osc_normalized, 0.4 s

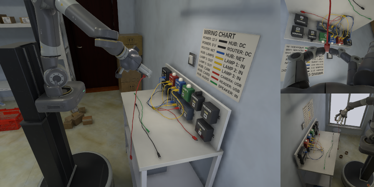R 566 -100 401, 59 44 -68, -57 82 4, 9, tips 0 -18 158, 30 126 156, 0 15 160, -30 124 157. Camera 507 -860 671, 4 89 -45, 100 -4 -1

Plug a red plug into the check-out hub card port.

[-0.155, -0.305, 0.462, 0.123, -0.152, 0.205, 1.00, 0.000, 0.000, 0.000, 0.000, 0.000, 0.000, 0.000, 0.000, 0.000, 0.000, 0.000, 0.000]
